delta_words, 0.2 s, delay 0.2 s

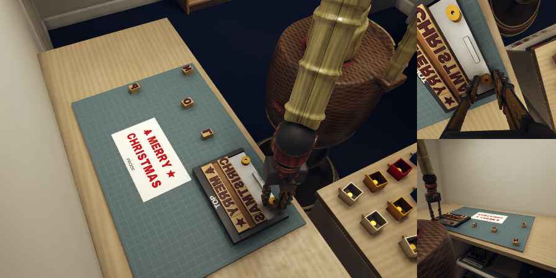R 179 837 423, 0 100 0, 100 0 8, 34. Base. Camera 887, 0 80 60, 100 0 0

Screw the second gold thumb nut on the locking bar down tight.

R away 1 ccw 1 close 19 B500500500
